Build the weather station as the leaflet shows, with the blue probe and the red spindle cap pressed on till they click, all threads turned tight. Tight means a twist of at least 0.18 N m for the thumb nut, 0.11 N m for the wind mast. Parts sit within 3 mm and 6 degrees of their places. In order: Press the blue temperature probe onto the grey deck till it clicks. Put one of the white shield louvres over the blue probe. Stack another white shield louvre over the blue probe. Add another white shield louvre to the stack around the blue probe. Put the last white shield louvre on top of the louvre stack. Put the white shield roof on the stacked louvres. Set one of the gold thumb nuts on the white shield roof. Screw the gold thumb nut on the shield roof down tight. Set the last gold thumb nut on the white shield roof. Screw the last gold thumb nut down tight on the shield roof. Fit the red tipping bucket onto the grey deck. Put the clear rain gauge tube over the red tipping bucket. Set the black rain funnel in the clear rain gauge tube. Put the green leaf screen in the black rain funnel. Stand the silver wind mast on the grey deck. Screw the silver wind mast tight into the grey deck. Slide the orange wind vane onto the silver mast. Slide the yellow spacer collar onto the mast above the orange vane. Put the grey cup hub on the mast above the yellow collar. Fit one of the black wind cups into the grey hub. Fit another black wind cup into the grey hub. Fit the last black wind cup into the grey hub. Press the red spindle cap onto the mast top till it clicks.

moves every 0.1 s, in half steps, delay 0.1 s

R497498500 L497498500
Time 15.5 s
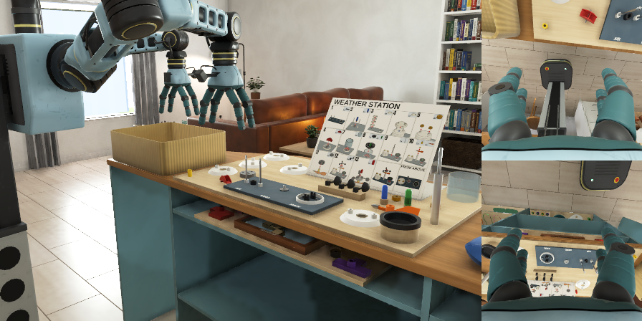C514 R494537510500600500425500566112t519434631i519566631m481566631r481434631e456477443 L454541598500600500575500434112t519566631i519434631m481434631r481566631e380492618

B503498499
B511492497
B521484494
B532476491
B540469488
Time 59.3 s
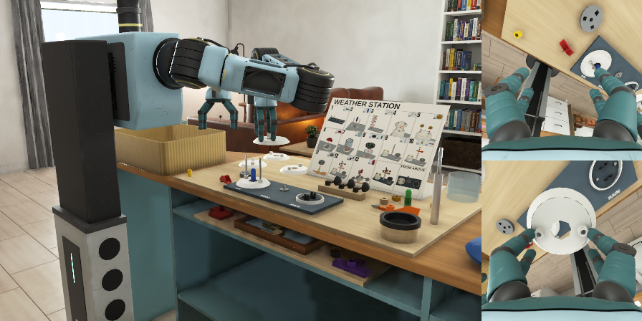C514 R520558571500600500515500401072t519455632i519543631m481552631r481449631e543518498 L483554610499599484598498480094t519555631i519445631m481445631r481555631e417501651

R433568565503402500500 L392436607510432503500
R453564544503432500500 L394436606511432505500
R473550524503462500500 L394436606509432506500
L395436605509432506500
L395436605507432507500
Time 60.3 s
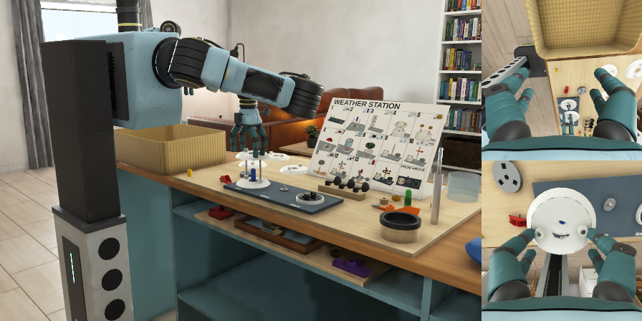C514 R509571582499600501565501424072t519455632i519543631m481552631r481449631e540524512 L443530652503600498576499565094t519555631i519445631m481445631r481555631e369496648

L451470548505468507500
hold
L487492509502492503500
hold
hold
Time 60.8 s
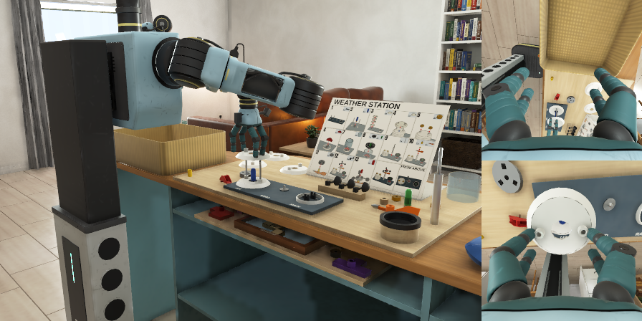C514 R510571582499600501565501424072t519455632i519543631m481552631r481449631e540524512 L435525660500600500563500578094t519555631i519445631m481445631r481555631e364496646

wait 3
R499498496 L502498496
R501498494
hold
L501498494
hold
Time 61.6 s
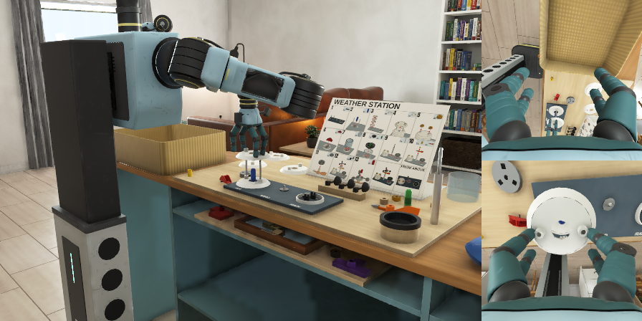C514 R510571582499600501565501424072t519455632i519543631m481552631r481449631e540524511 L435525660500600500563500578094t519555631i519445631m481445631r481555631e364496646

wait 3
R499500498
R499502498500502500500
R499506498
R499510496
R499514496
R499516496
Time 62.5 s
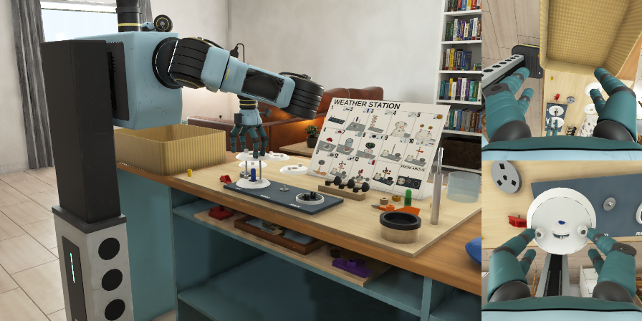C514 R510572582499600501564501423072t519455632i519543631m481552631r481449631e540524511 L435525660500600500563500578094t519555631i519445631m481445631r481555631e364496646

R499516498
R499514498
R499512498
R500510497
R500508497
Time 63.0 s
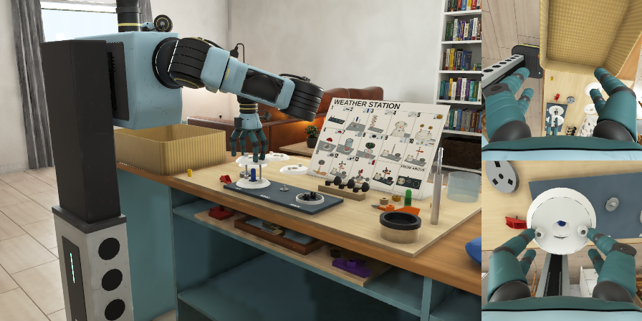C514 R510575582499600501564501423072t519455632i519543631m481552631r481449631e540526511 L435525660500600500563500578094t519555631i519445631m481445631r481555631e364496646

R500506497
R500508497
R500508497
R499508496
hold
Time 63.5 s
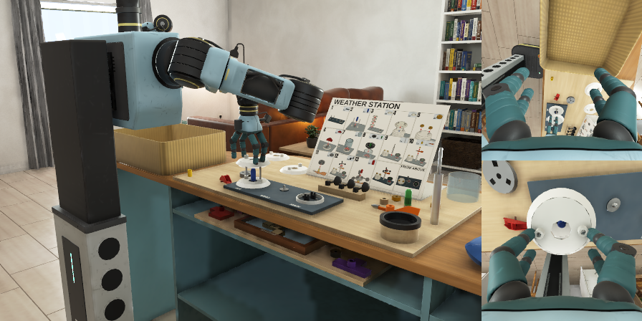C514 R510577582499600501564501423072t519455632i519543631m481552631r481449631e540526511 L435525660500600500563500578094t519555631i519445631m481445631r481555631e364496646

hold
R499500498
hold
hold
R500522497
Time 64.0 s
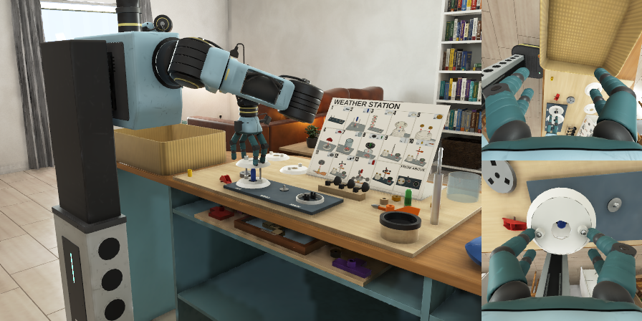C514 R510577582499600501564501423072t519455632i519543631m481552631r481449631e540526511 L435525660500600500563500578094t519555631i519445631m481445631r481555631e364496646

R499546496
R499560496
R500560497
R499552498
R500540497
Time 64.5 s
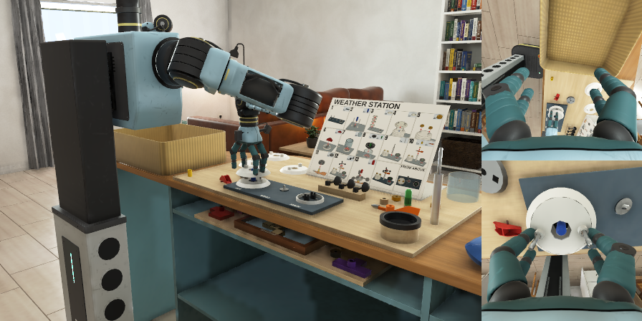C514 R510586582499600501563501423071t519455632i519542631m481552631r481449631e539529510 L435525660500600500563500578094t519555631i519445631m481445631r481555631e364496646

hold
hold
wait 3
Rt500500499i500499500
Rt500500499
Rt500499500i500501500m500501500r500499500
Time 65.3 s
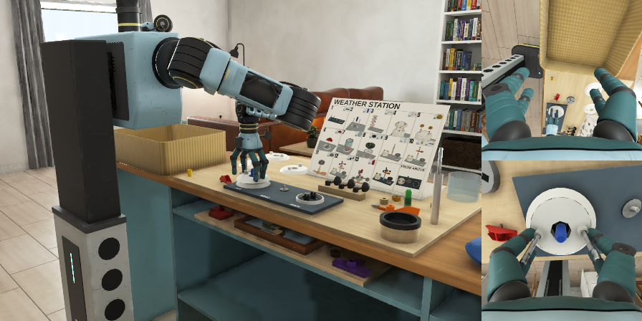C514 R510590582499600501563501423072t519454631i519543631m481552631r481449631e538531510 L435525660500600500563500578094t519555631i519445631m481445631r481555631e364496646

R499500498t500498501i500503500m500504500r500496500
Rt500496501i500505500m500505500r500495500
Rm500502500r500498500
Rt500496500i500508500m500499500r500501500
hold
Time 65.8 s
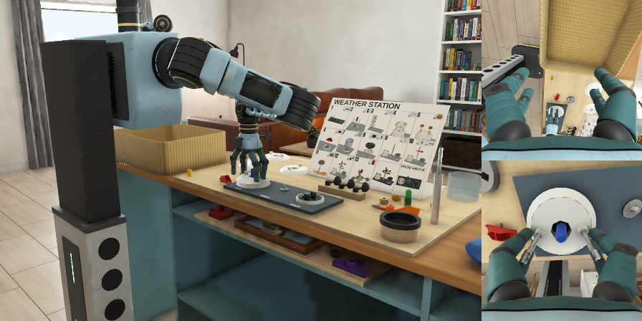C514 R510590582499600501564501423081t519450632i519548631m481555631r481445631e538531510 L435525660500600500563500578094t519555631i519445631m481445631r481555631e364496646

Rt499497499
hold
R500492497
R500464497
R501428494
R507392483500494500500
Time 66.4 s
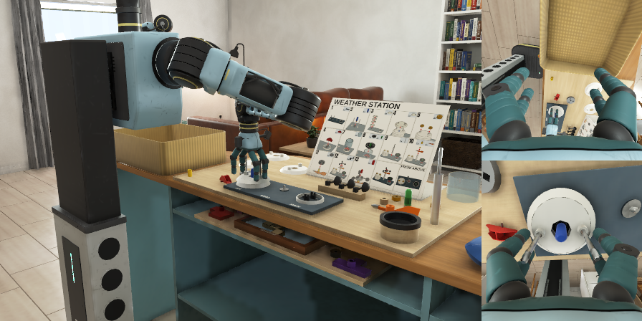C514 R510590582499600501564501423090t518447631i519553631m481554631r481446631e538531510 L435525660500600500563500578094t519555631i519445631m481445631r481555631e364496646

R518372463500484500500
R536374430500470500500
R554388400498458501500
R569406379497448500500
R579416370497444500500
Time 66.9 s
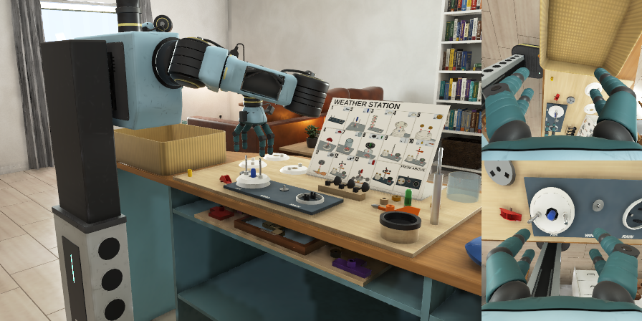C514 R513569576500600502571502429091t518447631i519553631m481554631r481446631e543521502 L435525660500600500563500578094t519555631i519445631m481445631r481555631e364496646

R586424369497444500500
R590428369497444500500
R594428371497446500500
R594424374497446500500
R594416381497444500500
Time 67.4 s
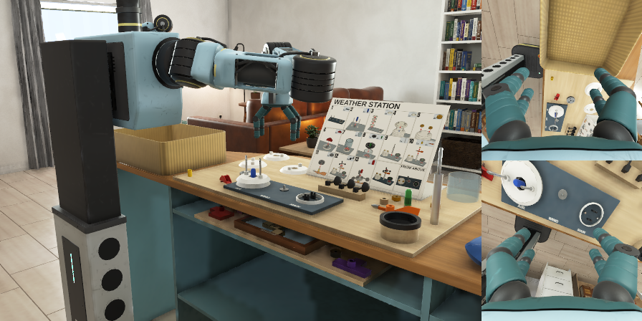C514 R531552550499600502593501463091t518447631i519553631m481554631r481446631e540509474 L435525660500600500563500578094t519555631i519445631m481445631r481555631e364496646

R593408386497444500500
R590398399497446500500
R585396409497450500500
R571408432499456498500
R555426453499464498500
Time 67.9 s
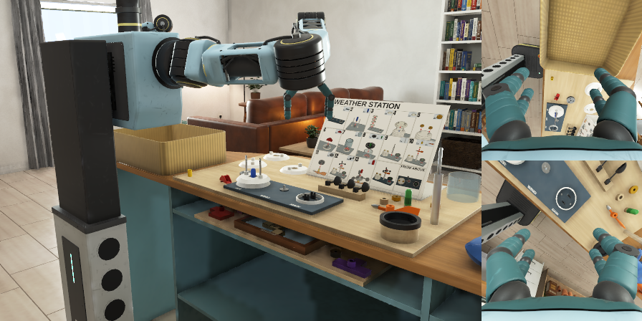C514 R549534529499600501600501498091t518447631i519553631m481554631r481446631e531501458 L435525660500600500563500578094t519555631i519445631m481445631r481555631e364496646

R534454476499476498500
R518474487
R507490495497494500500
hold
hold
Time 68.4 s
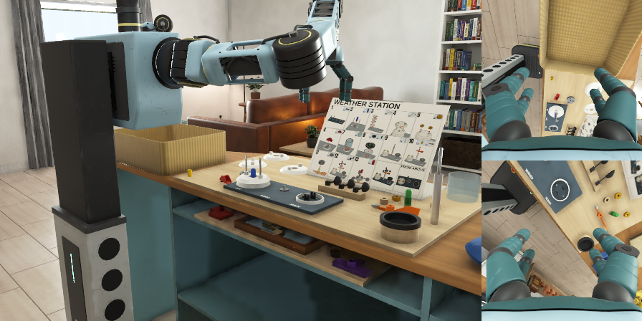C514 R557525523500600501599500514091t518447631i519553631m481554631r481446631e531501458 L435525660500600500563500578094t519555631i519445631m481445631r481555631e364496646

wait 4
R497500500
hold
hold
B500500497
B500500488
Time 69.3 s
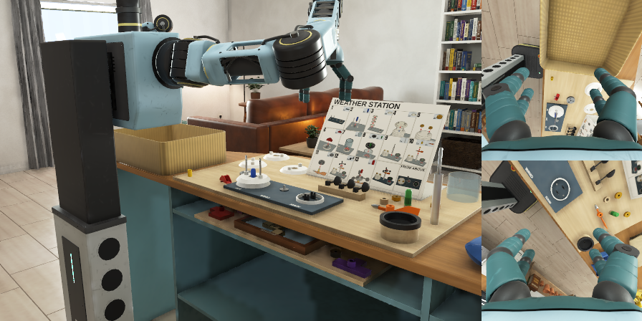C514 R557525523500600500599500515091t518447631i519553631m481554631r481446631e532501458 L435525660500600500563500578094t519555631i519445631m481445631r481555631e364496646

B500500474
B500500460
B500500448
B500500438
B501500430
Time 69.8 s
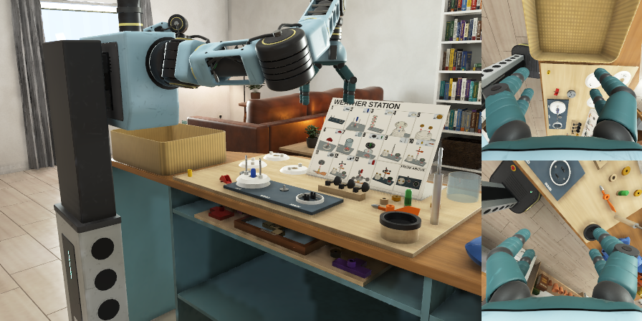C514 R555525506500600500600500502091t518447631i519553631m481554631r481446631e523501447 L452525657500600500572500569094t519555631i519445631m481445631r481555631e377496652

B501501424
B500501422
B500500422
B501500425
B501500430
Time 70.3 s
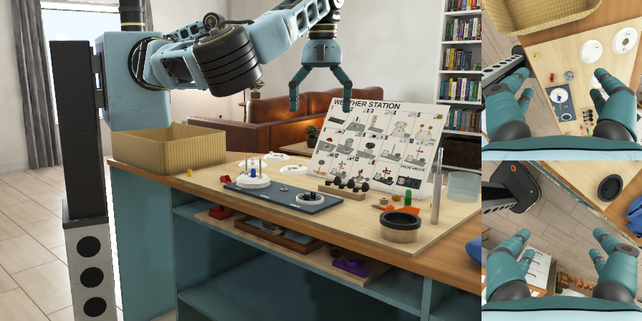C514 R544524472500600500597500475091t518447631i519553631m481554631r481446631e498501424 L485525645500600500588500547094t519555631i519445631m481445631r481555631e411496660

B500500438
B500500448
B500500461
B500500475
B500500488
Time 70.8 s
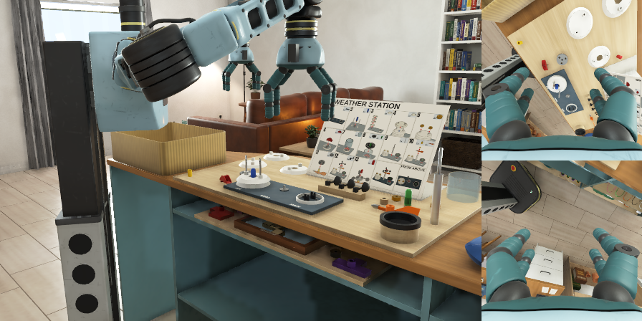C514 R530525450500600500590501457091t518447631i519553631m481554631r481446631e474501411 L506525631500600500596500529094t519555631i519445631m481445631r481555631e439496660

hold
hold
hold
hold
hold
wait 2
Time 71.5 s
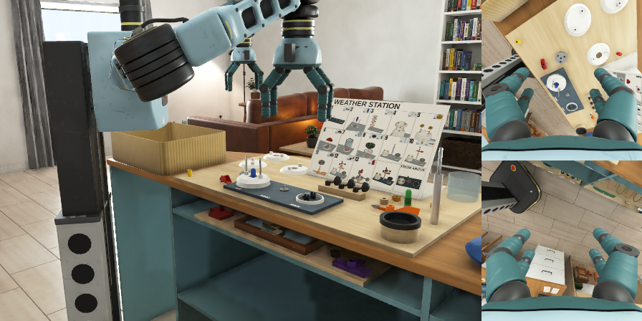C514 R529525449499600500590501456091t518447631i519553631m481554631r481446631e471501410 L507525630500600500596500528094t519555631i519445631m481445631r481555631e442496660

hold
hold
R497500500 L497500500
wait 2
L520524500497494500500t500499500i500504501m500502500r500498500
L544552503493486497500t500493501i500513502m500511502r500489502
L572584505489478495500t500497500i500507501m500505501r500495501
L592606508488472494500t500491501i500513501m500513501r500487501
L602618508487470492500t500503500i500494499m500496499r500504499
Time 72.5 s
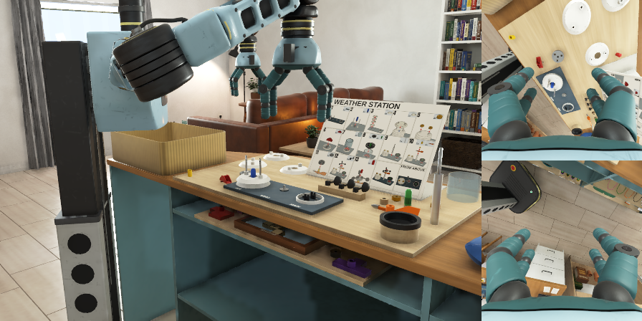C514 R529525449500600500590500456091t518447631i519553631m481554631r481446631e471501410 L512531631500600498594500533082t519551632i519453632m481451633r481549633e444497659

L606624507487468492500t500504499i500492499
L607626509486468490500
L607628509487468489500m500496499r500504499
L607628509488468487500
L607628509488468487500
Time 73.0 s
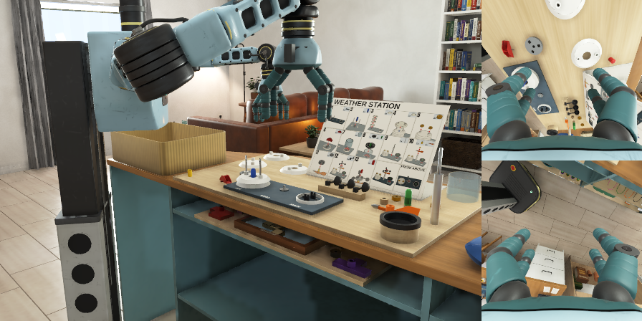C514 R529525449500600500590500456091t518447631i519553631m481554631r481446631e471501410 L533554632505599488586502552090t519553631i519447631m481448632r481552632e456502656

L602628508491468487500e574540459
L593624507491472487500
L571608506495478489500
L545586505496484491500
L522554504
